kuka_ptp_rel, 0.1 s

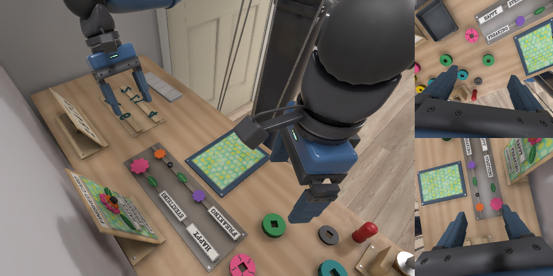R joints -5 10 89 28 -93 106, 508 -72 196, 5 47 -88, 99 -13 -1, 66. L joints 13 11 103 0 -113 123, 481 310 248, 1 0 -100, -69 -73 -1, 94. Torso joints 845. Camera 709 342 556, -50 -44 -74, -68 73 3

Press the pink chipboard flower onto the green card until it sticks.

R: PTP_REL {A1 0.58, A2 1.37, A3 -3.31, A4 3.48, A5 1.81, A6 -2.27}
L: PTP_REL {A1 0.01, A2 0.02, A3 -0.05, A4 0.00, A5 0.02, A6 -0.01}
